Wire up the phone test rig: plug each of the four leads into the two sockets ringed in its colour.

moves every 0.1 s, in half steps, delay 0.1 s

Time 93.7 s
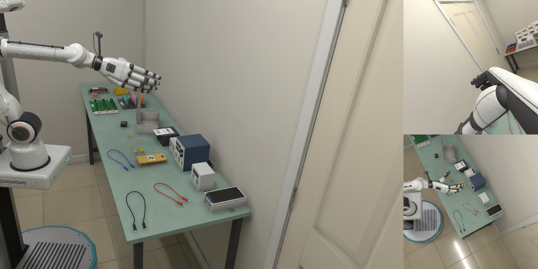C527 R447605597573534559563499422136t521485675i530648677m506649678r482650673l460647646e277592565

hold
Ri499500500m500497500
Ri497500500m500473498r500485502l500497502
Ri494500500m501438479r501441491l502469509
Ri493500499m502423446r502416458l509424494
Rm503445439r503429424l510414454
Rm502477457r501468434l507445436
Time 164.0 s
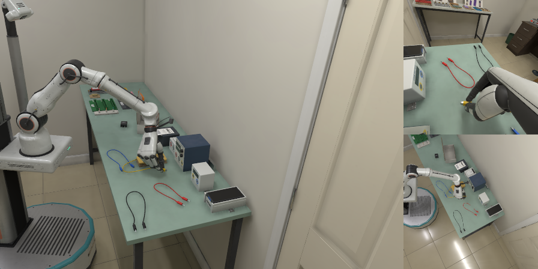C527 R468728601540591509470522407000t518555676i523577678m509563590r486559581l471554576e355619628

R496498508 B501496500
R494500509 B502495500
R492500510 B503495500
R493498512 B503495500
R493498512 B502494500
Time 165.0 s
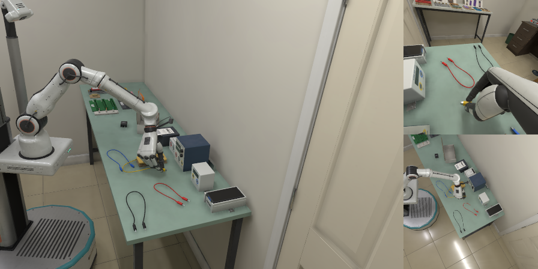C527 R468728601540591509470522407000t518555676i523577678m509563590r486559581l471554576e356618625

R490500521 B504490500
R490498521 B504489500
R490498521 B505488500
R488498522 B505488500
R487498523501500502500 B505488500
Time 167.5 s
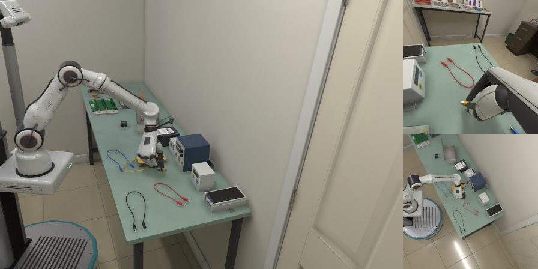C527 R468728601540591509469522407000t518555676i523577678m509563590r486559581l471554576e363614600

R485498527 B506485500
R486496529 B506485500
R486498529 B506485500
R486500526 B507485500
R485498527 B506486500
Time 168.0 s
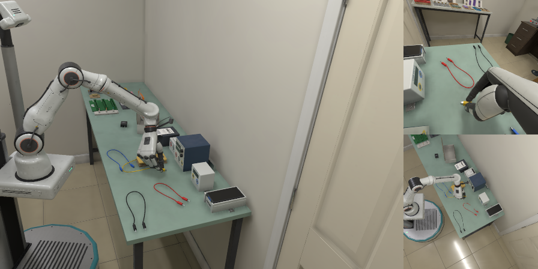C527 R468728601540591509469522408000t518555676i523577678m509563590r486559581l471554576e365614594

R486498526 B506486500
R486498526 B506486500
R488498525 B506486500
R490498524 B505487500
R490498524 B505488500
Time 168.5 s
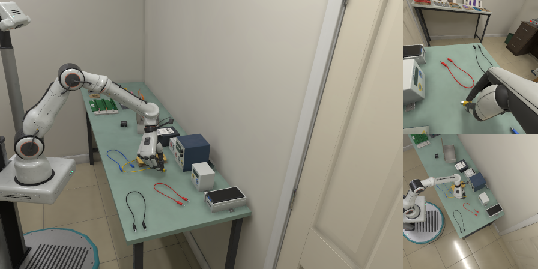C527 R468729601540591509469522408000t518555676i523577678m509563590r486559581l471554576e367614589

R488498522 B505488500
R489498519 B505489500
R487498521 B505489500
R489498519 B504490500
R492498517 B504490500
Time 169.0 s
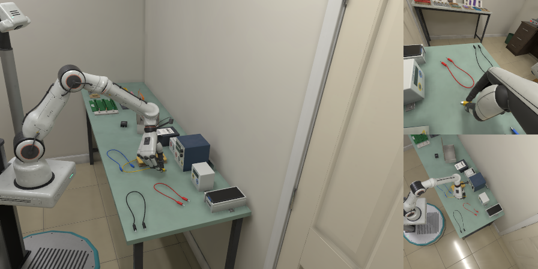C527 R468729601540591509469522408000t518555676i523577678m509563590r486559581l471554576e369614585

R491496516 B504491500
R491496516 B504492500
R492498513 B503492500
R492498513 B503493500
R492498510 B503493500
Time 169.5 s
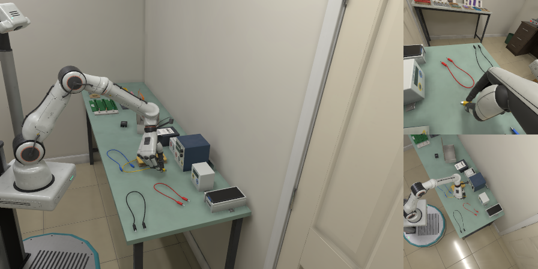C527 R468729601540591509469522408000t518555676i523577678m509563590r486559581l471554576e370614582

R493498512 B502494499
R494498509 B502495500
R494496506 B502496500
R496498505 B502496500
R497498502 B501497500
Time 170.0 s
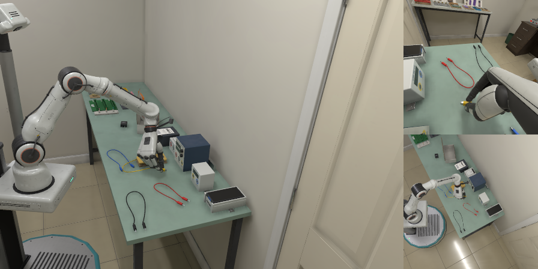C527 R468728601540591509469523408000t518555676i523577678m509563590r486559581l471554576e371615580

R496498501 B501498500
R496498501
B500499500
R497498499
hold
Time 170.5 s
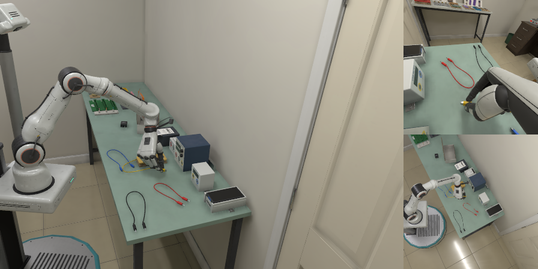C527 R468729601540591509469523408000t518555676i523577678m509563590r486559581l471554576e372615580

hold
hold
R499496498504498499500
R501496497510496500500
R503494498519494499500
R506494498526492499500
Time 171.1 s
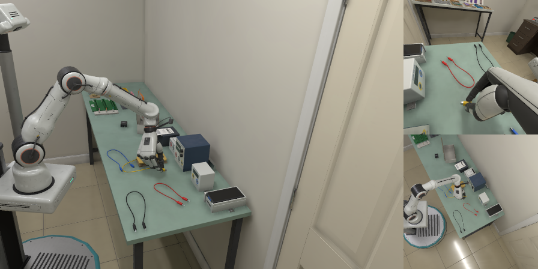C527 R468728601539591513471526408000t518555676i523577678m509563590r486559581l471554576e371614578

R509494499532490500500
R510494500534488501500
R510494500536488503500
R511494498534488504500
R512496499534488504500
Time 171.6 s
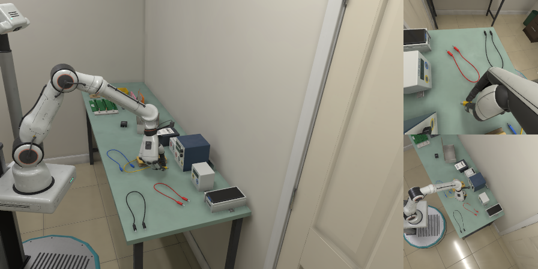C527 R470728603536584541478551417000t518555676i523577678m509563590r486559581l471554576e367609569

R513496501537488504500
R512498499537488504500
R513500498535488505500
R513504501535486505500
R514506503535486505500
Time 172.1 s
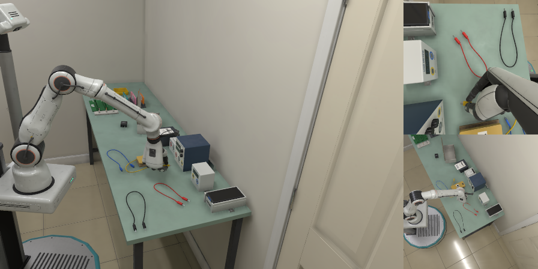C527 R474727605527567569484574435000t518555676i523577678m509563590r486559581l471554576e370609563

R515506504534488508500
R513506505536488510500
R513508505534488508500
R513508505533488509500
R513508505531488510500
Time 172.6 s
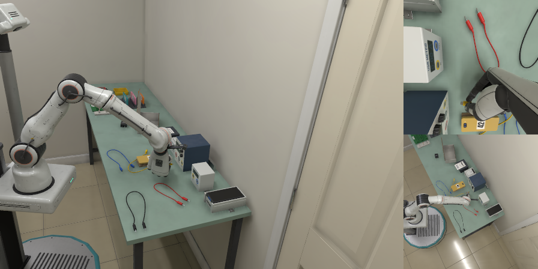C527 R477728608514544589484589458000t518555676i523577678m509563590r486559581l471554576e381616557

R512508507527490508500
R509506506523492506500
R505504504518494505500
R503502501512496504500
R500500500507498503500
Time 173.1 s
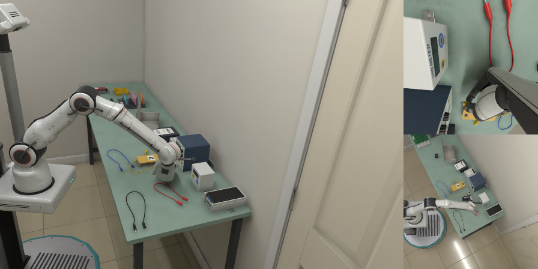C527 R480729611503523597479595478000t518555676i523577678m509563590r486559581l471554576e393626554

R500500500
hold
R497498499502500499500
hold
R499498498
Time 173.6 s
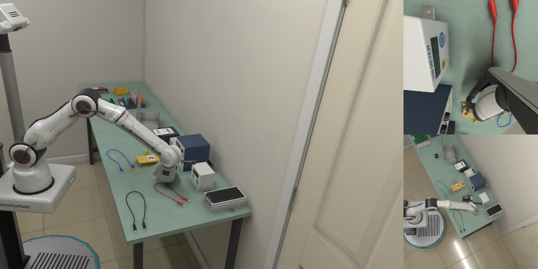C527 R480729611501520598478596481000t518555676i523577678m509563590r486559581l471554576e394628553

hold
hold
R505502504504502502500
R514508507508502504500
R524512510509502503500
R528510513511502502500
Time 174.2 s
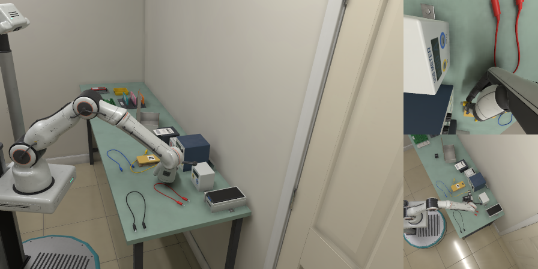C527 R482730612502517598477596484000t518555676i523577678m509563590r486559581l471554576e396630553

R523504513
R516500506
R507496503
R500498500
hold
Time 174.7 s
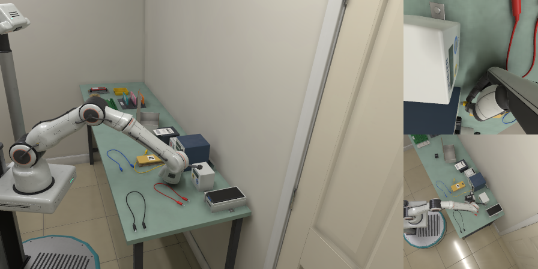C527 R487731614502513599475596488000t518555676i523577678m509563590r486559581l471554576e401636553

hold
R502496499500498500500
R503496501498498501500
R506496501
R504498502
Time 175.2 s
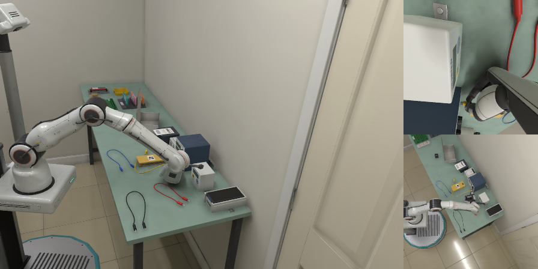C527 R488731615502513599475596488000t518555676i523577678m509563590r486559581l471554576e401637553

R503498501
R503496501
R504498502
R504498502
hold
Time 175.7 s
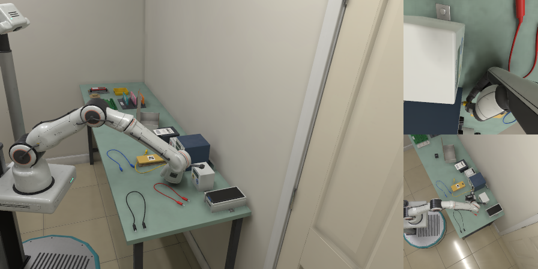C527 R489731615501513599475596487000t517556675i523578678m509563590r486559581l471554576e402638554

hold
R505496504
R508496504
R509496506
R510496508
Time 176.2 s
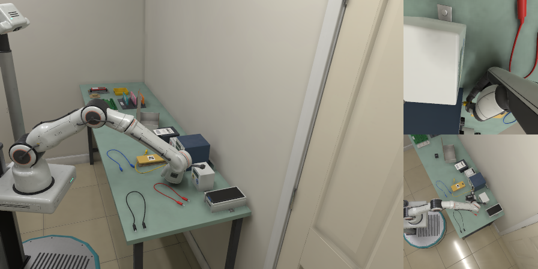C527 R490731615501514599475596487000t517556675i523578678m509563590r486559581l471554576e402639554

R511494509502500499500
R511494509
hold
hold
R501494504t509528489i506470487l500500501
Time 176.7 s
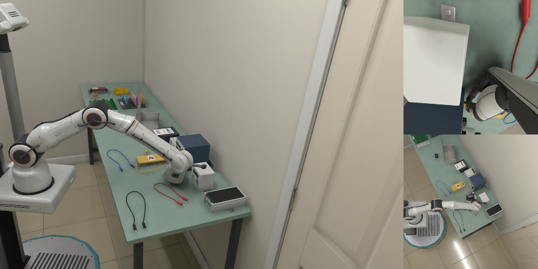C527 R491731616501513599475596487000t516557675i523578678m509563590r486559581l471554576e403640554

R497494502t503510497i502489497
R496494501t499500500i500501500r500500499l501500500
Rt500499500i500501500r500499500l501500500
Rt500499499i500501499r500499500
Rt500498499i500501499r500501500
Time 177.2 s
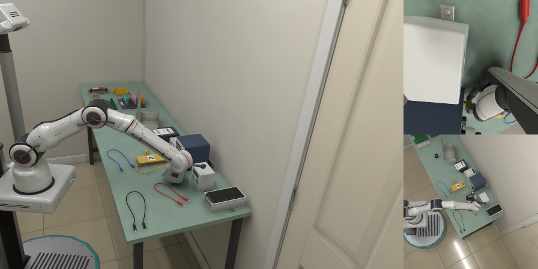C527 R491731616501513599475596488000t516554675i523581679m509563590r487558581l470554576e403639554

R497498499t501494500i499505499m500500502r500500502l501500501
Rt503489501i498510499m500499507r500497504l501500502
Rt504491502m500499505r499499508l500501506
Rt504495501m500499510r499499506
R497504495i499506501
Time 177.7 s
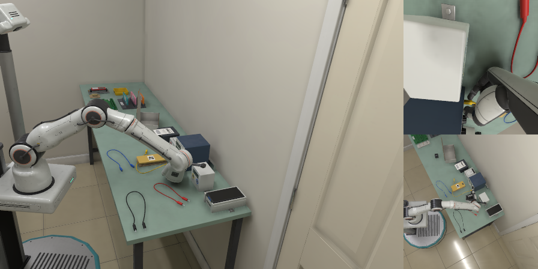C527 R491730616501513599475596488009t519544676i522586677m509562596r486557587l470554581e403639554

R497502485497500499500m499500507r500500503l500501502
R498500472493498497500t502499501i499506502r500500503
R495490465490496492500i499506501m500501503r500500503l500501502
R493480464485496486500i499504501r500500503
R489470469481494479500i501499500m499500501l501500501
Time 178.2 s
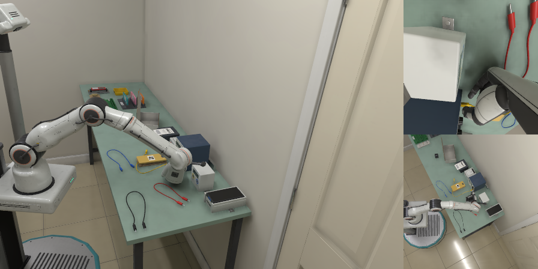C527 R490729610500520598480596481013t521543677i521593679m509562605r486557592l469555584e401637553

R488466475477494477500i501496500
R488464479476494475500i501496499m499500500
R486466483475494474500
R483466485475496474500
R479466490473496475500
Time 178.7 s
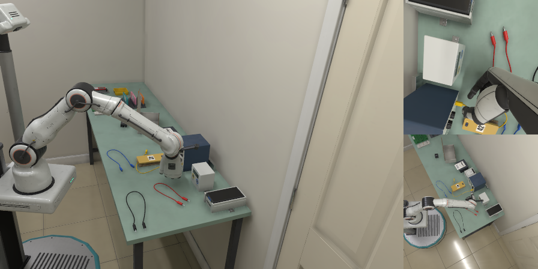C527 R487722604502540592503592460011t521543677i523590678m508562605r486557593l470555585e389622554

R475470495474492476500
R471472503473490477500m499500500
R462476511474488479500
R454478521475486481500i501500500
R448482530474482484500m499500500
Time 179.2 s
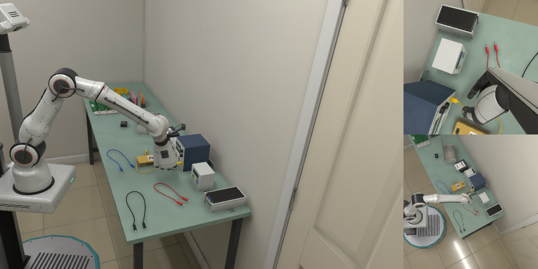C527 R479716604506560580527576441011t522543677i523590678m508562605r486557593l470555585e372610558

R445486537473480485500
R442488539474480484500m499500500
R439488541477478484500i501500500m499500500
R439488539477478484500
R439490539479478483500i501500500m499500500
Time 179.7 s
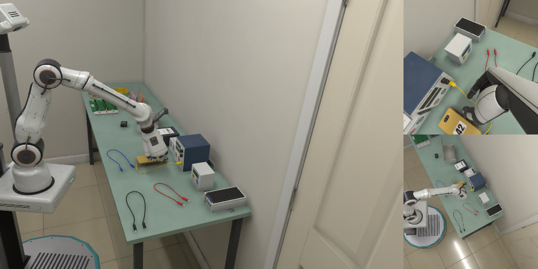C527 R464714613503576565549555433011t522543677i525589678m506562605r486557593l470555585e356603561

R440492540480478482500m499500500
R443494541480478482500i501501500m499500500
R447496543482476481500m499500500
R451500545485474481500m499500500
R456506549488474482500m499500500
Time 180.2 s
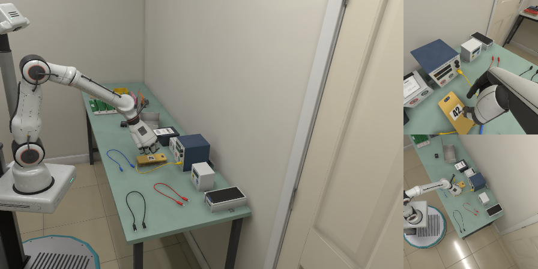C527 R450713624506587550572531438011t522543677i526589678m505562606r486557593l470555585e343600561

R461512550488472482500m499500500
R467516551490470482500i501500500m499500500
R471516551492470484500m499500500
R473518552493470483500m498500500
R471520551495472482500
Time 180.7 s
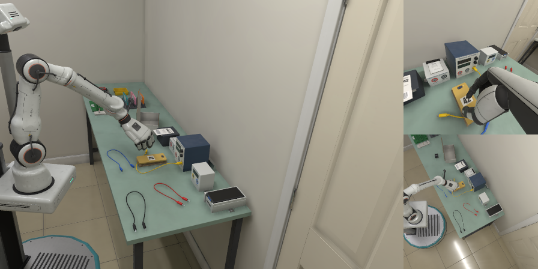C527 R441717638509590542590511457011t522543677i528589678m504562606r486557593l470555585e340600563

R474520544496474483500i501501500
R476522540497476485500
R484526530500484490500m498499500
R490532521501490494500
R498526508i501501501
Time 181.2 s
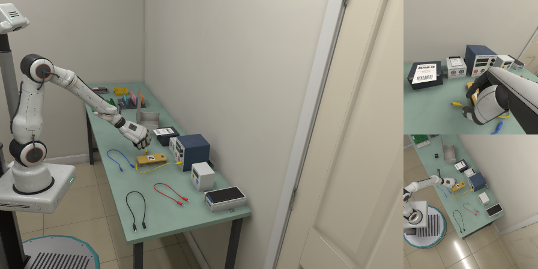C527 R435724650512591540597497477011t522543677i529589678m502562606r486557593l470555585e342601568

R499516503m498500500
R500506500
hold
hold
hold
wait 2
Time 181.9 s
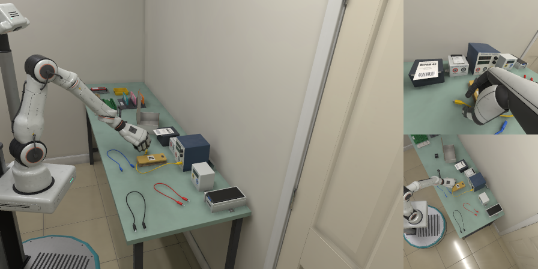C527 R435727651512590541597497477011t522543677i531590679m501562606r486557594l470555585e345602571

R501498497
Rr499500500
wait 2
R505504504499500498500t500502499i499499499
R512512511
R518522519499498498500i499500500
R521528524i499502500
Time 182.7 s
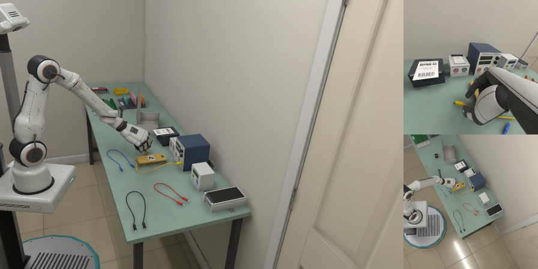C527 R437729653513591540597496478009t522545676i531588678m501562606r485557594l470555585e346603573

R518530519
R509528510
R502520503i499502500
R501510502i499502500
R500504500i499502500
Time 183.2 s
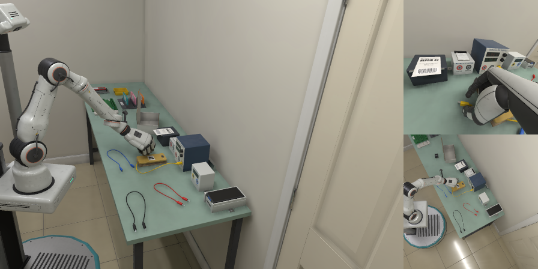C527 R441737657513591540598496479009t522545676i531589678m501562606r485557594l470555585e353607580

Ri499502500
Ri499503500
Rt500507499i500498499m500500498r500500499l500500499
Rt502521494i502484495m500499496r499501496l501500496
Rt503533487i504471489m500499495r499500496
Rt504531486i504472488m500499495r500500496l502501496
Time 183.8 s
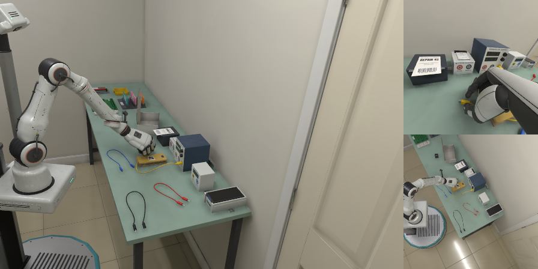C527 R441737657513591540598496478000t523558673i533582675m501561603r485557591l469556583e353607581

Rt503520490i498483492m502499495r500501496l501501496
R499498498t503511495i492492496m503499495r501501496
Rt503503499i493496498m503500495r500501496l500501497
Ri494495499m503500495r500501496l500501497
Rt506500501i496492497m503500496r500501496l501501497
